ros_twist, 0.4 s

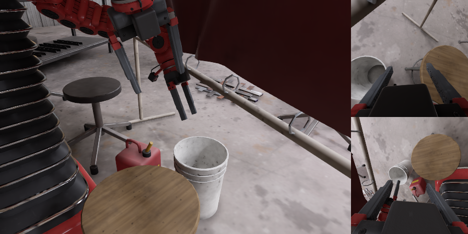R 551 236 831, -12 36 -92, -31 -90 -31, 80. L 419 449 625, 52 1 -85, 41 -88 24, 80. Camera 894 -14 978, -66 57 -48, 65 76 0

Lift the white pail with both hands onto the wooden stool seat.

right_twist: {linear: {x: -0.126, y: 0.083, z: -0.030}, angular: {x: 0.35, y: 0.36, z: -0.06}}
right_gripper: {position: 0.080}
left_twist: {linear: {x: -0.087, y: 0.084, z: -0.029}, angular: {x: 0.04, y: 0.14, z: 0.72}}
left_gripper: {position: 0.080}
